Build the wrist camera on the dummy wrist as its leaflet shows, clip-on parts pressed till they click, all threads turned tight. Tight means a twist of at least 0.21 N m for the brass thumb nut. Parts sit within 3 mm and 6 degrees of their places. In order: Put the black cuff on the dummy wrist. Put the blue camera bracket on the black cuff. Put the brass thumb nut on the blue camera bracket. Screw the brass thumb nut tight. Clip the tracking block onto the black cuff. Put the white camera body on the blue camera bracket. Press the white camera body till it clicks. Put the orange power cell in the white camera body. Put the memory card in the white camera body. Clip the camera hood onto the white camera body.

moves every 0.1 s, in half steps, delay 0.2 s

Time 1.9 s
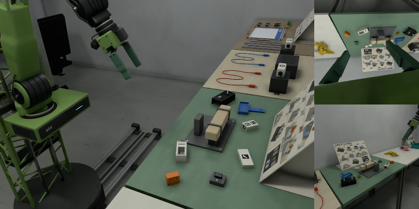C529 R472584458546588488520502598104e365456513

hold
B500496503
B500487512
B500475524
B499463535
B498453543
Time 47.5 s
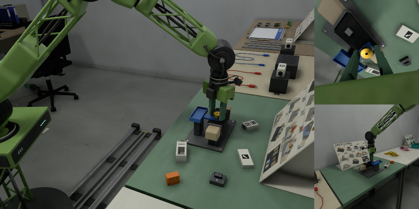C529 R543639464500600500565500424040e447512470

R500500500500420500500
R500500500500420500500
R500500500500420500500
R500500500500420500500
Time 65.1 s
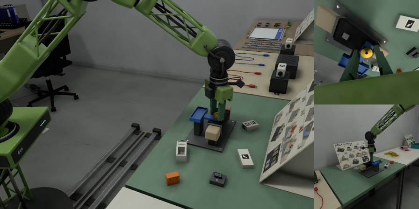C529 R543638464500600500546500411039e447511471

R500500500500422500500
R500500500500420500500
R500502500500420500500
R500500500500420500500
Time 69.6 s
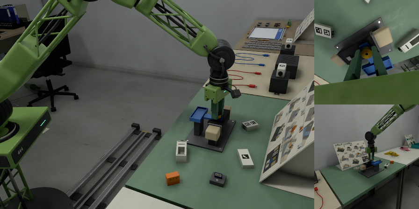C529 R544639464501600500429501430027e447511471

R496500501500580502500
R496500501500580502500
R498500500500580502500
R498500500500580502500
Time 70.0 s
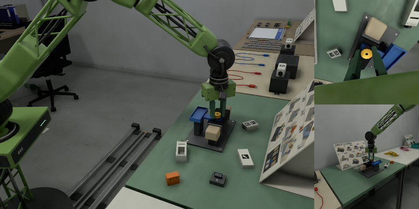C529 R543639464501600500401501483027e447511470

R496500501500580502500
R496500501500580502500
R498500500500582502500
R500500500500474500500
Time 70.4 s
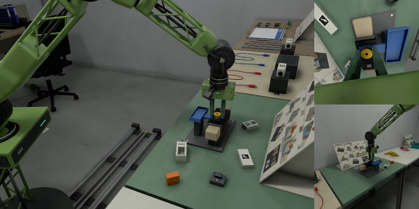C529 R543639464500600500409500542028e447511470

hold
hold
hold
hold
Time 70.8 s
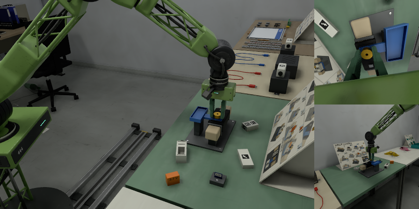C529 R544639464501600500408501539028e447512470

R498500502500508500500
R498500502500518500500
R500498502500524500500
R500500500500526500500
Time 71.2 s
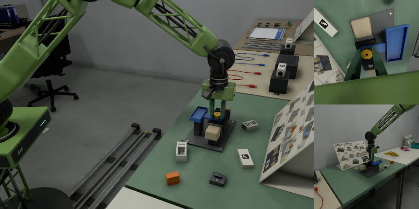C529 R543639464501600500409501542027e447512470

R500500500500528500500
R500500500500526500500
R500500500500518500500
hold
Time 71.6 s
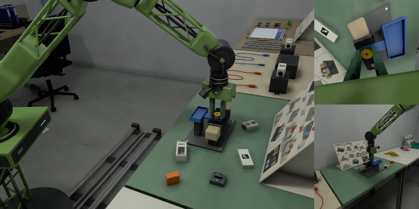C529 R543639464500600500418500557028e447512471

hold
R500498500500502500511
hold
hold
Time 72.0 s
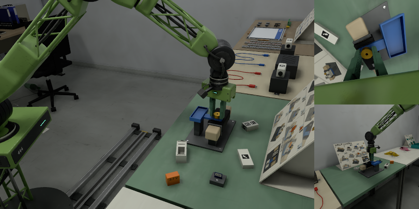C529 R543639464500600500421500561028e447512471

hold
R500500500
R500490500
R500476500500498500500
R506460503500494500500
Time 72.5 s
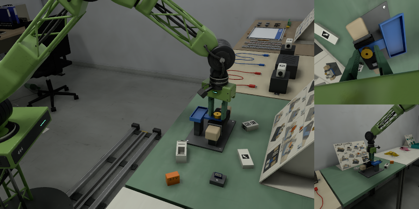C529 R543638464500600500421500562039e447511471

R517454508500488500533
R536464515500474500500
R553480521500458500500
R572498529500444500500
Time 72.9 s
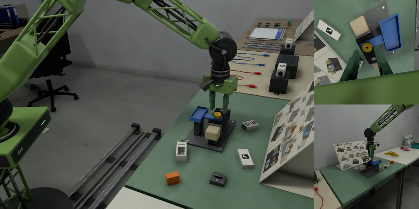C529 R545631465500600500418500558040e445509471

R585508533500434500500
R590524538500430500500
R590542536500430500500
R579562532500440500500
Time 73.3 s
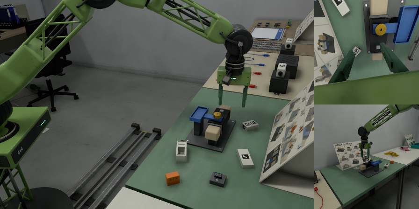C529 R560629471500600500402500521072e454520474

R562578526500452500500
R541576519500466498500
R523564509500482498500
R510544503500492498500
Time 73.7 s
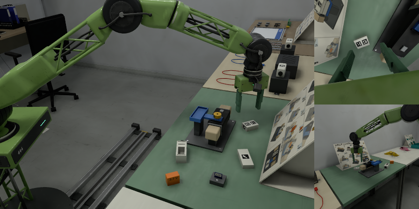C529 R577641478499600500403499475072e468540478

R504528501
R500512500
hold
hold
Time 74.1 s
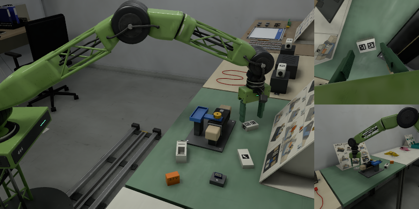C529 R580652479500600500406500467072e472548479

hold
R500504500
R500510500502502502500
R500522498
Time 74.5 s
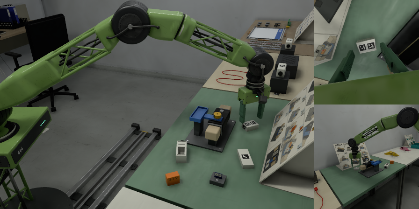C529 R580652479500600500406500467072e472548479

R499532496
R500532500
R500530500
R500522500
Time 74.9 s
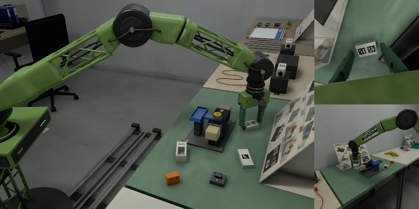C529 R580657479500600501405500468072e473550479

R500512500
R500504500
hold
R500500500500502500460
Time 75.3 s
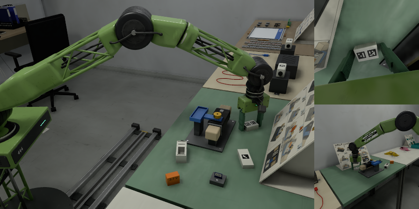C529 R580661479499600501405500468072e474552479

R500500500500502500460
R500500500500500500460
R500500500500500500460
R500500500500500500490
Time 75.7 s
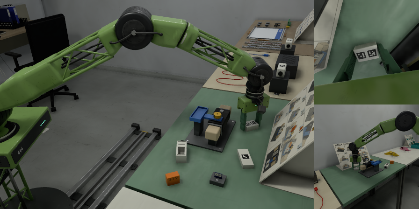C529 R580661479500600501405500468054e474552479

R500500500500500500490
R500500500500500500490
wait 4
R500488500
R500472500
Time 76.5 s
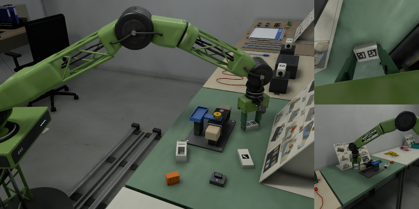C529 R580661479500600501405500468053e474552479

R498446500
R494426499500504500500
R480408499500516500500
R462402499500528500500
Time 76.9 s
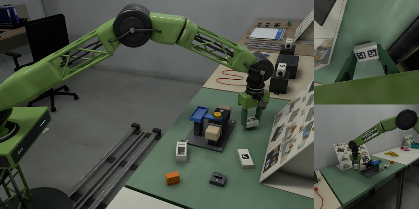C529 R580655479500600501405500468053e473549479

R439418498500544500500
R421440497500558502500
R413468496500564502500
R413488498500564502500
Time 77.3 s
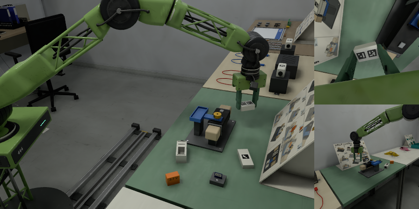C529 R572636478500600500401500489053e463532478

R429504497500554502500
R449512497500538502500
R471520498500522502500
R488520500
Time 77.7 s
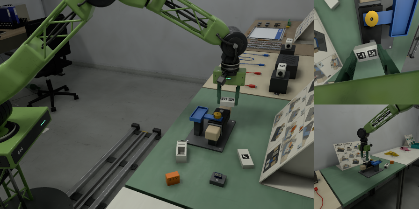C529 R554632478500600501406500535053e451516478

R498514500498502500500
hold
R500500502
hold
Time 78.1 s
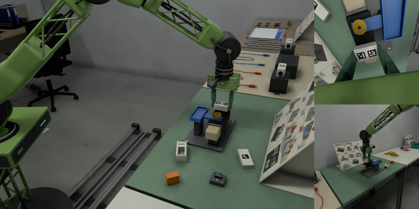C529 R550636477500600500410499544053e450515478

hold
hold
R500502500
R500504500
R500506500
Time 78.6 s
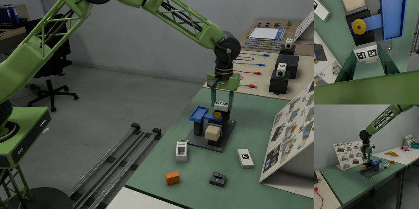C529 R550636478500600500410500544053e450515478

R500510500
R500512500
R500512500
R500510500
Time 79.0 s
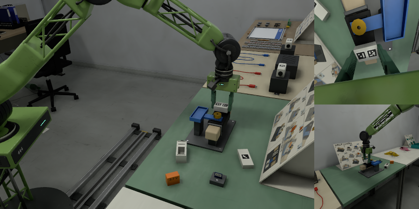C529 R550638478500600500410500544053e451515478

R500512500
R500510500
R500512500
R500518500
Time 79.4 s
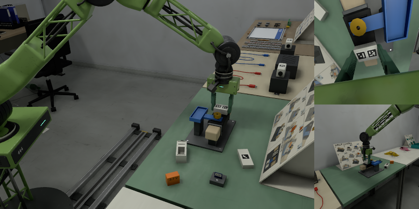C529 R550640478500600500410500544053e451516478

R500522500
R500526500
hold
hold
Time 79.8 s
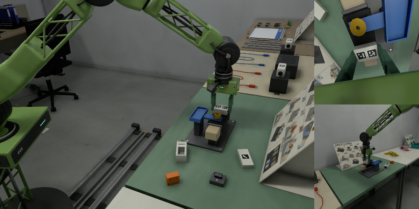C529 R550640478500600501410500544053e452517478

R500520500
R500516500
R500510500
R500506500
R500502498
R500500498
hold
R500500500
hold
R500500500500500500514
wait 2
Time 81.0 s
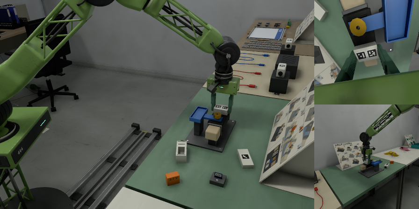C529 R550640478500600501410500544053e451516478

hold
hold
R500490500
R500478500
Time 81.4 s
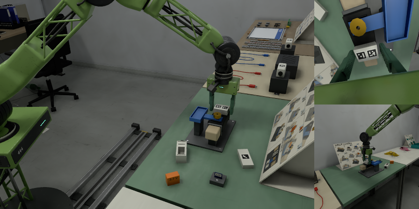C529 R550640478500600501410500544068e451516478

R493460495500498500500
R484448486500496500489
R468454470500492500500
R452470456500488500500
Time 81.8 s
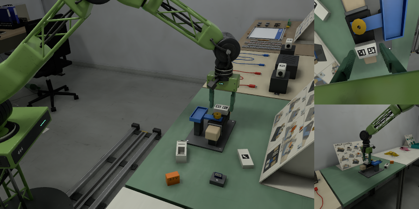C529 R550635477500600501410500544068e449514478

R433488438500484500500
R418496428500480500500
R413510423500478502500
R413524421500478502500
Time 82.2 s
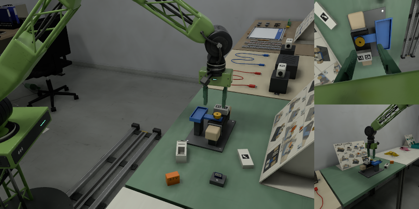C529 R539628468500600501406500535057e440504473

R415544423500480500500
R418560428500482500500
R434568442498484502500
R452566458498488502500
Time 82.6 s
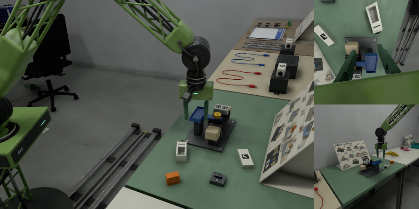C529 R520633451501600501402500520057e431497463

R472552475500494500500
R486532488500498500500
R494516499
R500506500
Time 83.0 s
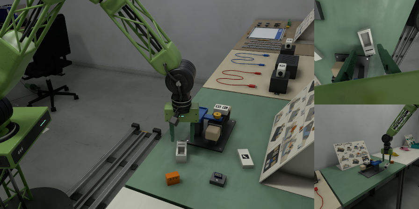C529 R509647441500600501401500511057e432499456

hold
hold
R500504500
R500510500
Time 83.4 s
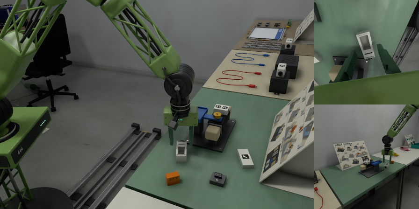C529 R508649441500600501401500510057e433499456

R500520502
R500530502
R500532500
R500528500
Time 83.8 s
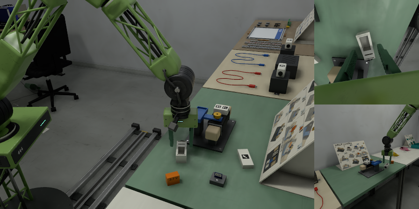C529 R508651441500600501401500510057e434501455

R500520500
R500514500
hold
hold
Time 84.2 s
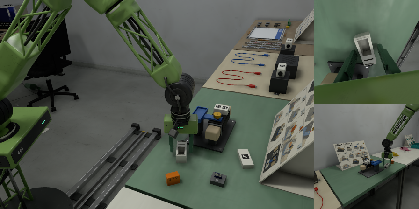C529 R508657441500600501401500510057e438504455

R500500500500500500460
R500500500500500500460
R500500500500500500460
R500500500500500500460
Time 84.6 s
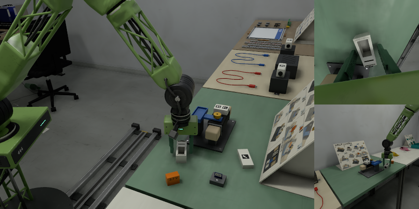C529 R508658441500600501401500510055e438504455

R500500500500500500490
R500500500500500500490
R500500500500500500490
hold
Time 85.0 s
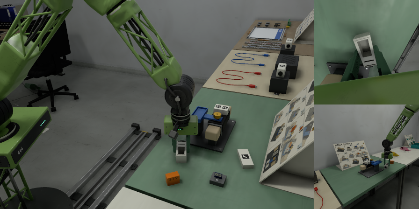C529 R508658441500600501401500510036e438504455

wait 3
R503488504500492500500
R505470507500482500500
R508442515500466500500
R511422521500450500500
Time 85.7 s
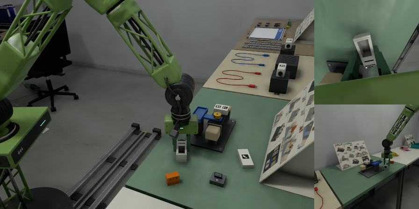C529 R509656441500600501400500506035e438504455

R516404526500436500500
R518402528500428500500
R518418530500424500500
R518444530502424500500
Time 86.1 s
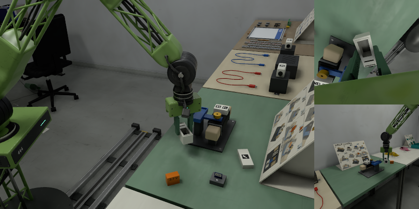C529 R512638446500600500406500465035e430496459

R520470530502424500500
R520488530500424500500
R518498532500424500500
R518500532500424500500
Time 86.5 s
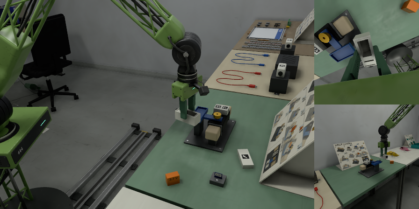C529 R516627453500600501441500419035e426492464

R518500530500424498500
R518500530500422498500
R518500532500422500500
R518500532500424500500
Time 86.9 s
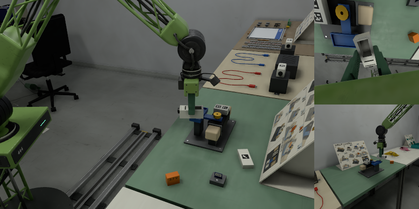C529 R520628459500600500496500400035e428494468

R520500530500424500500
R518500530502424500500
R518502530502426500500
R516500528500432500500
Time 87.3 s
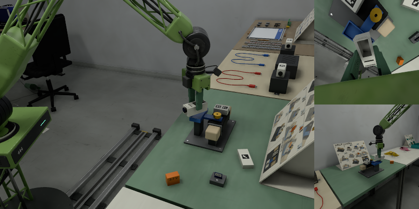C529 R524627466500600500552500415035e431495472

R513500522500444498500
R510506517500460498500
R505512509500478500500
R503516504500490500500
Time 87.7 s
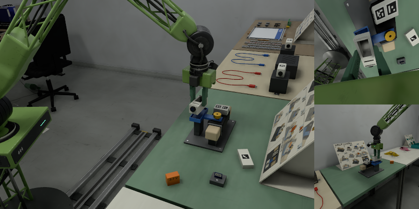C529 R527628472500600501585500448035e433497475

R500510500
hold
hold
hold
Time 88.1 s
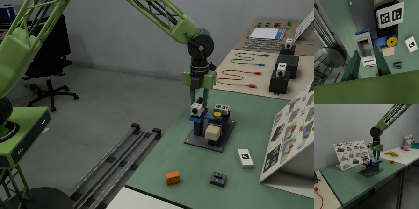C529 R528630473500600501589500455035e434499475

R500504500500498500500
R500506500
R500508500500498502500
R500510500
R502512500
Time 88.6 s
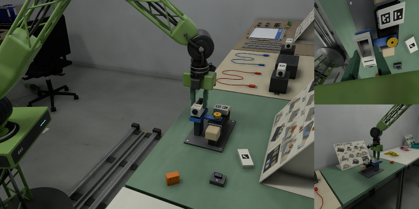C529 R528631473500600501590500455035e435499475

R500510500
R500512498
R500516498498500500500
R500520500
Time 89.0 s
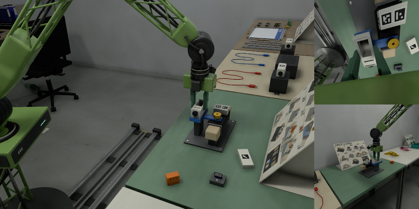C529 R528633473500600501590500456035e436500475

R500520500
R500524500
R500528502
R500532502
